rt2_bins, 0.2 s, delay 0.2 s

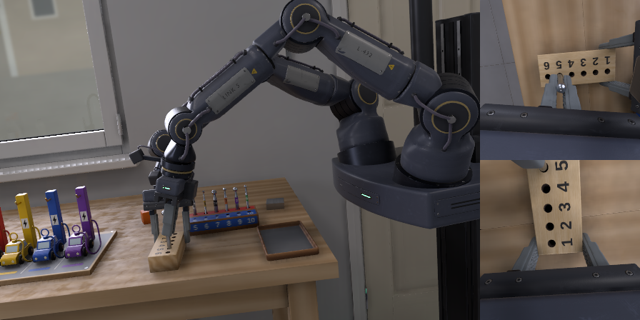R 642 -16 21, 6 25 -97, 97 -22 0, 60. L 648 80 80, 26 -11 -96, -39 -92 0, 8. Camera 673 998 381, -20 -96 -19, -97 23 -11

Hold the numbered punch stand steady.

0 128 128 128 128 128 128 140 128 128 127 128 128 128 254
